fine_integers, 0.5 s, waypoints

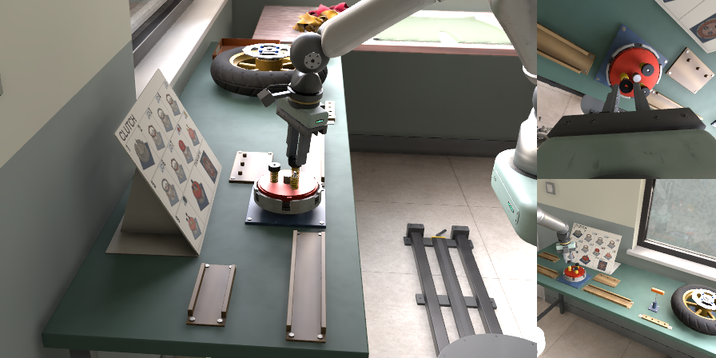R 599 133 140, 8 -11 -99, 60 -79 13, 24. Base. Camera 586 1380 700, 5 -90 -44, -100 -6 2
59939,13284,14023,28558,9627,670,2418,0,0,0

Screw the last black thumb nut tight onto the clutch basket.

60369,12937,13825,22707,21767,-415,1824,0,18,0
